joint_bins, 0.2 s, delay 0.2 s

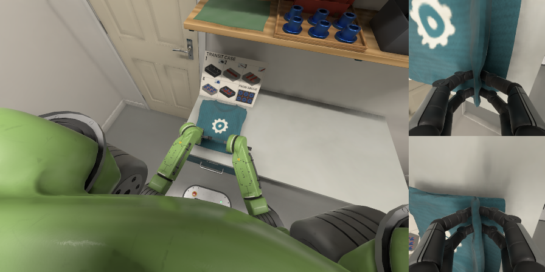R joints -28 -28 39 89 140 94 0, 444 -55 68, 41 0 -91, -91 0 -41, 4, tips 18 -11 145, 18 9 144, -18 10 145, -18 -9 144. L joints -10 -44 58 81 19 -83 35, 444 151 69, 41 0 -91, -91 0 -41, 3, tips 19 9 144, 18 -10 145, -18 -10 145, -18 10 145. Torso joints 801. Base. Camera 92 17 827, 43 12 -90, 27 -96 0

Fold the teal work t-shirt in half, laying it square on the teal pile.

128 126 128 128 129 131 127 0 128 128 128 128 128 128 128 128 128 128 128 128 128 126 128 128 130 125 128 0 128 128 128 128 128 128 128 128 128 128 128 128 128 128 128 128
